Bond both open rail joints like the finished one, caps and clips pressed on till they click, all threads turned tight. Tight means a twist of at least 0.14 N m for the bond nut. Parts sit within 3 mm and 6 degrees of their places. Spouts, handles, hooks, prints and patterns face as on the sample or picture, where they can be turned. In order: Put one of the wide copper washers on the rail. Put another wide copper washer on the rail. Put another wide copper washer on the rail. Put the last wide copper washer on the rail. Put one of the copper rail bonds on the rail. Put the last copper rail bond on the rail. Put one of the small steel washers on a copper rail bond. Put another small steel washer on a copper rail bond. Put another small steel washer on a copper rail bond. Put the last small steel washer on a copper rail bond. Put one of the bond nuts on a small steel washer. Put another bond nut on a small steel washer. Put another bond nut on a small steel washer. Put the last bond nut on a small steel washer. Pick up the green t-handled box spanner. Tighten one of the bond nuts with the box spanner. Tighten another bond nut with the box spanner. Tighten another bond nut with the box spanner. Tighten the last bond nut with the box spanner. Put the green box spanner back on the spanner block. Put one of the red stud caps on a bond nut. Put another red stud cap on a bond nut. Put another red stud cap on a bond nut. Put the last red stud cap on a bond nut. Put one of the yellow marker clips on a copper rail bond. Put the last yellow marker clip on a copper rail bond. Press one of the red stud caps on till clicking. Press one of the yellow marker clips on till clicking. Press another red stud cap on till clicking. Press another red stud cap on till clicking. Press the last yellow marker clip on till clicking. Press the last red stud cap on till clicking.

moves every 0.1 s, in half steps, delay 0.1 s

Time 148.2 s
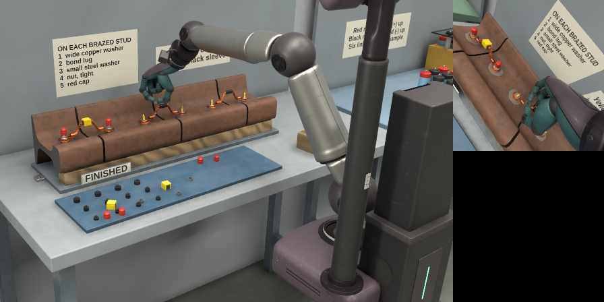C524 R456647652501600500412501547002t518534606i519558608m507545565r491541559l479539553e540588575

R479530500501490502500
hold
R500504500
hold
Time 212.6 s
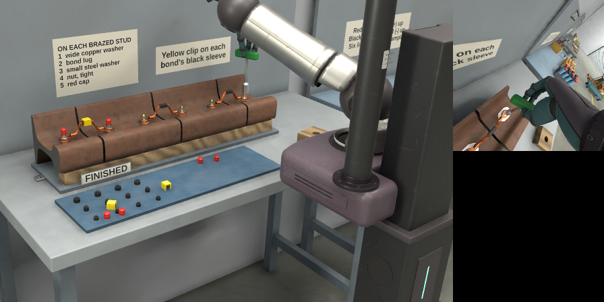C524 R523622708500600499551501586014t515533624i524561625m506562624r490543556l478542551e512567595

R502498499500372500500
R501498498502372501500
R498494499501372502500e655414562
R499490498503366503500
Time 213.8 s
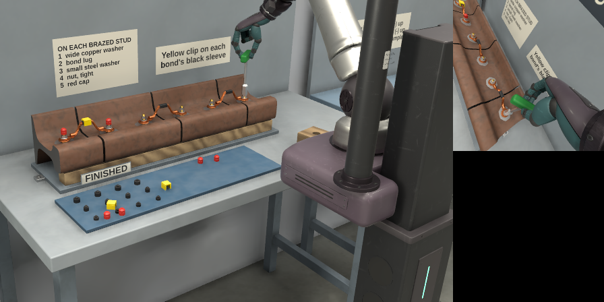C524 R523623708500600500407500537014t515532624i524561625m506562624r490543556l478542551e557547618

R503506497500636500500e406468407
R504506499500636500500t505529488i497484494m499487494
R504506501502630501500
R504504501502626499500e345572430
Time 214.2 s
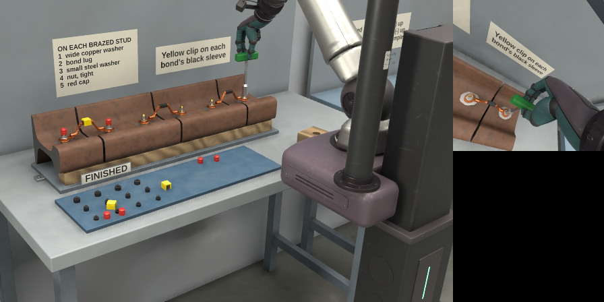C524 R523624708500600499457501590014t515532624i523561625m506562624r490543556l478542551e544541604

R502504499502622499500t505530487
R502502499502624499500t505531486m500487494
R501502498502632499500i498483493
R502500499503630497500e420644519
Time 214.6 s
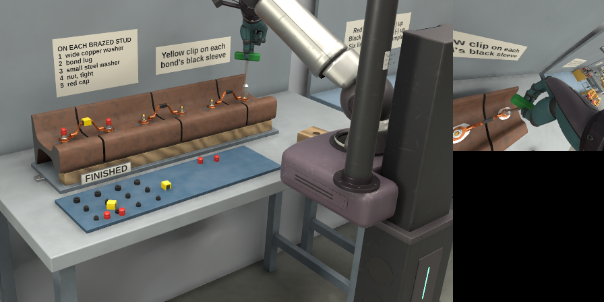C524 R524624708499600499525501597014t515533624i522561625m506562624r490543556l478542551e521554594

R501492498503594497500
R501484498501542496500
R502484499501468498500
R502488499500412500500
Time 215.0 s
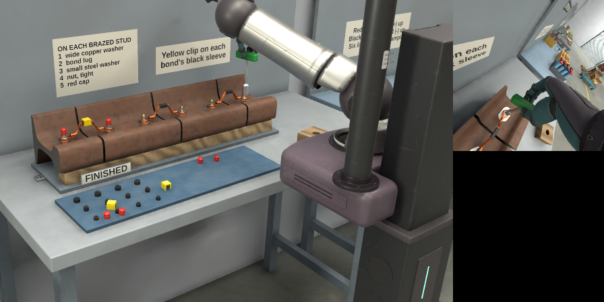C524 R523623708500600500566500575014t515533624i522561625m506562624r490543556l478542551e511571597

R503494497500380500500e568376480
R503498497500372500500
R502500499500372500500
R500498500502372501500e653400555
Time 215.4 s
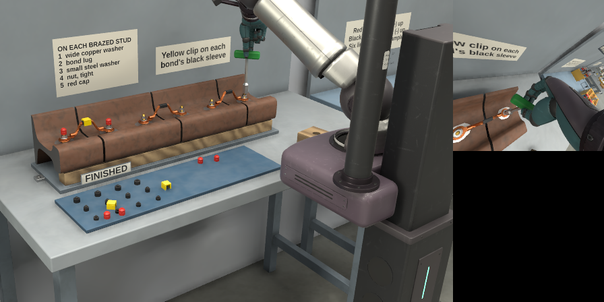C524 R523622708501600498508502600014t515533624i522561625m506562624r490543556l478542551e520554594

R498494499501370502500
R498490499503364503500
R498488499503358503500e621506594
R501490498503354505500e596542604
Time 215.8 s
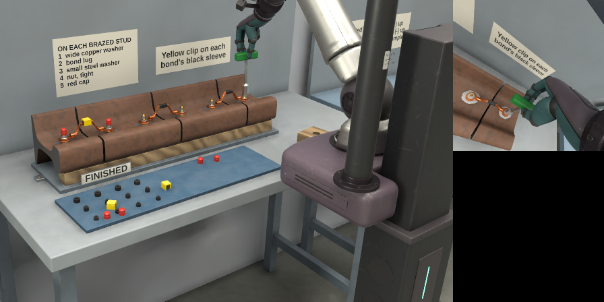C524 R523623708502600498438502578014t515533624i522561625m506562624r490543556l478542551e545541604

R502496499501378504500
R505510497501422504500t503531486
R505514497499488502500
R502510499499558502500
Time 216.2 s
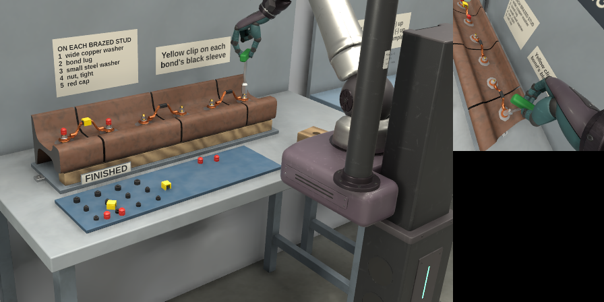C524 R523623708501600501404501527014t515533624i522561625m506562624r490543556l478542551e557547618

R501504498499608502500
R502504499500632500500e418460408
R504506499500636500500
R504506499501632498500
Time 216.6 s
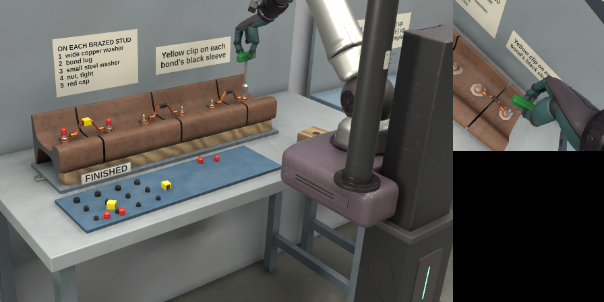C524 R523624708501600499433501574014t514533624i522561625m506562624r490543556l478542551e551541610

R504504499502628499500e349552422
R502504501502624499500t505532486m499486494
R502502501502622499500
R501502498502628499500
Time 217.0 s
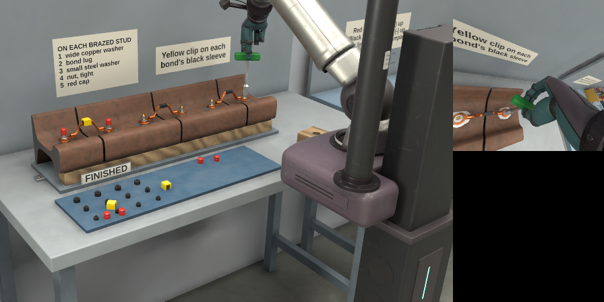C524 R524624708500600499499501600014t514533624i522561625m506562624r490543556l478542551e529547597

R502502499502636499500e400654507
R501502498503614497500
R501502498503572497500
hold
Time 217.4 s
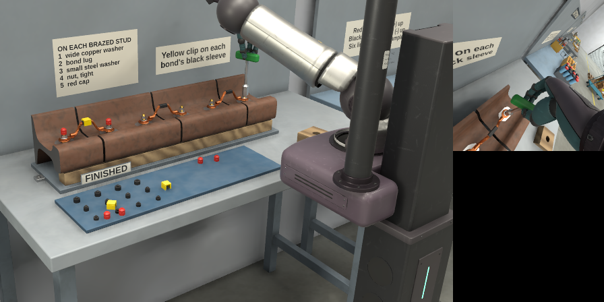C524 R523624708500600500563500578014t514533624i522561625m506562624r490543556l478542551e512568596

hold
hold
hold
R502492499
R502486499500492500500
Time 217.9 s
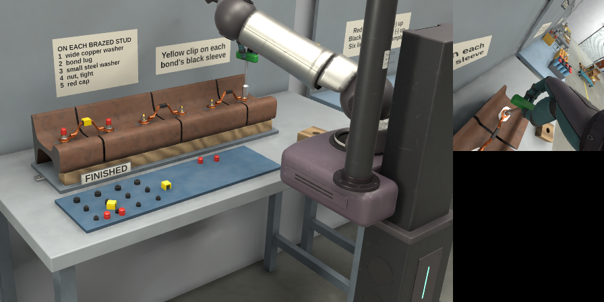C524 R523624708500600500569500572014t514533624i522561625m506562624r490543556l478542551e511572597

R502484501500454500500
R502488501500410500500t504531487i499484494
R502494499500382500500
R502498499500372500500e603366504
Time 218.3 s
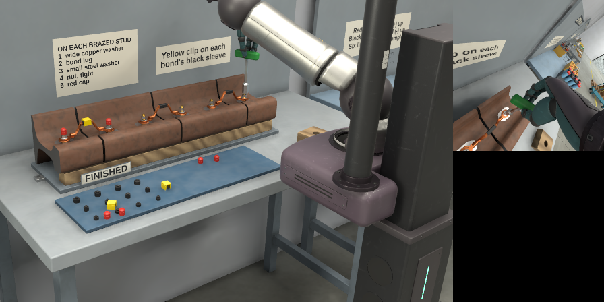C524 R523622708500600499545501589014t514533624i523561625m506562624r490543556l478542551e512566594

R502498499500372500500t504530487m500487494
R501496498502372501500
R499494498502370501500t504528488i498485494e653430568
R499490498503364503500
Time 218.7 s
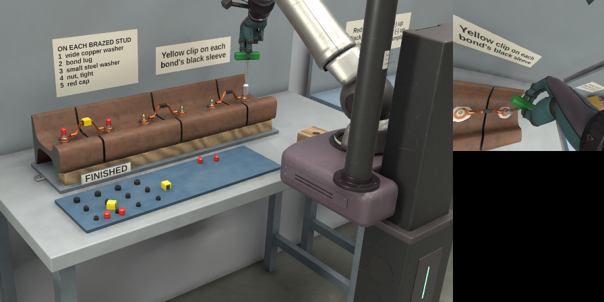C524 R523623708501600498473502596014t514533624i524561625m507562624r490543556l478542551e532545598

R498490499501358502500i497486495m498488495
R500490500501356504500t504527489e597540604
R502496499501374504500e567558596
R505508497500418506500
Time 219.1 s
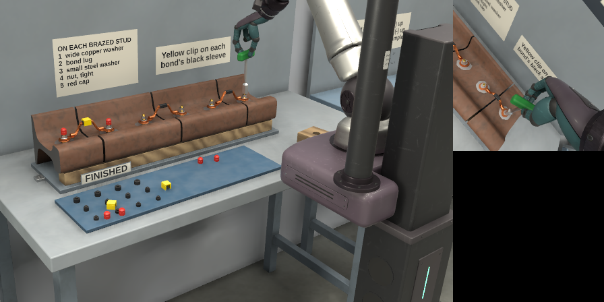C524 R523622708502600500412502548014t514533624i523562625m506562625r490543556l478542551e553543611

R505514497499482504500
R502512499499552502500
R501504498500604500500
R501504498500630500500t504528488i499485494m500487494e422456409
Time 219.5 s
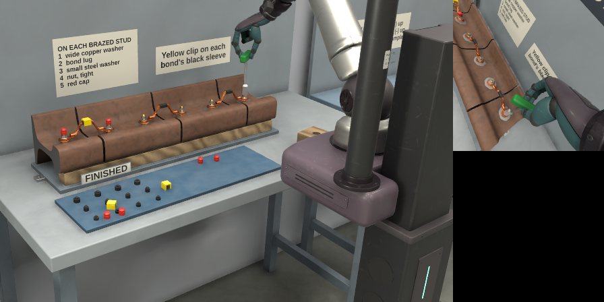C524 R523624708501600500409501542014t514533624i522562625m506562625r490543556l478542551e556546617

R502506499500636500500
R504506499502634501500t505529488i498484494
R504506499502628501500e351550423
R504504499502624501500
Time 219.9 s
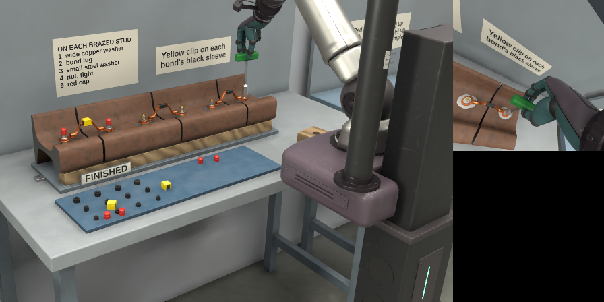C524 R523624708500600499463501593014t514533624i523561625m507562624r490543556l478542551e542541603

R502502501502624499500
R500502500502628499500t505530487m499487494
R500502500502636499500
R501498498503616497500
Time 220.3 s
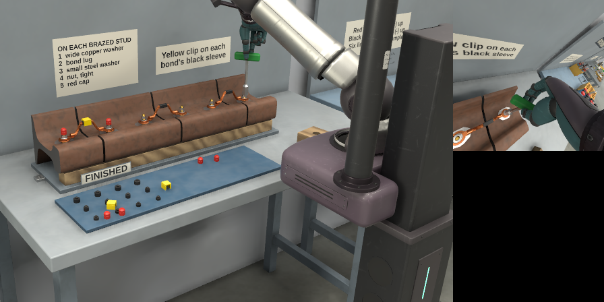C524 R523624708499600499533501595014t515533624i523561625m507562624r490543556l478542551e518556594

R503488497501576496500
R503484497501512498500e493516502
R504484499500444500500
R502490499500396500500
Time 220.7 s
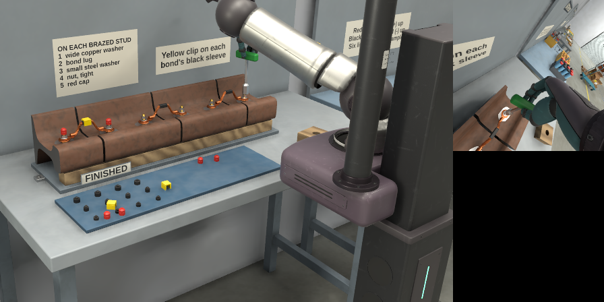C524 R523623708500600500564500577014t515533624i523561625m507562624r490543556l478542551e511571597

R502496499500374500500
R502500499500372500500
R501498498502372501500e644384540
R499496498502372501500
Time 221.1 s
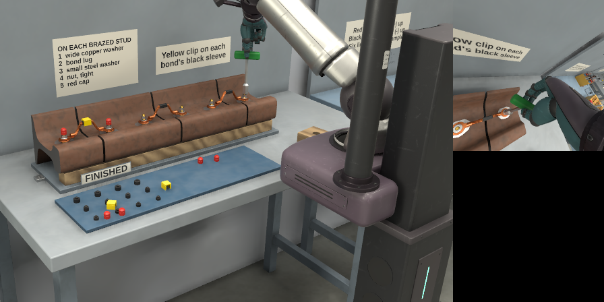C524 R523623708501600498500502600014t515533624i523561625m507562624r490543556l478542551e522552595

R499492498503368503500
R498490499503362503500e633484587
R500488500503356505500e609522599
R500492500501358504500
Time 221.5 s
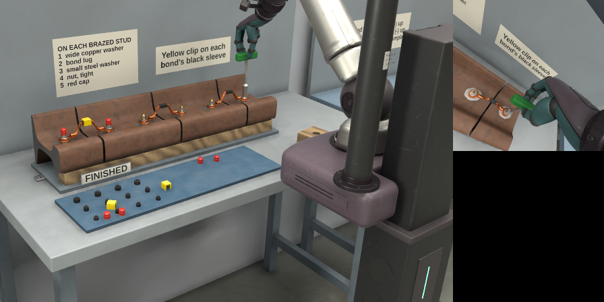C524 R523623708502600499431502573014t515533624i523561625m507562624r490543556l478542551e546541605

R502502499501394504500
R505512497499446504500
R503512497499520502500
R502508499499582502500
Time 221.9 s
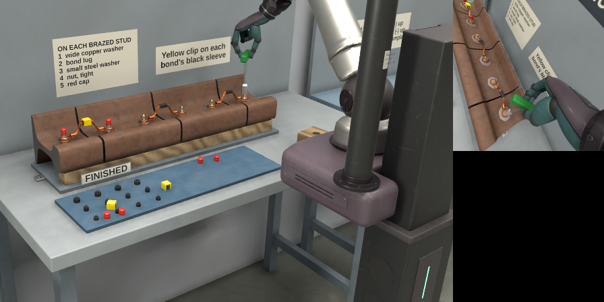C524 R523624708501600500404501527014t515533624i523561625m507562624r490543556l478542551e557548619

R501504498500620500500e434450415
R502506499500636500500
R504506499500634500500
R504506499502630501500e361532417
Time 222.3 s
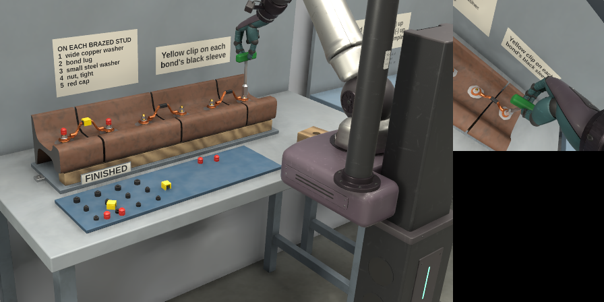C524 R523624708501600499439501579014t515533624i523561625m507562624r490543556l478542551e549541608

R504504499502626499500
R502504499502624499500
R500502500502624499500
R500502500502630499500
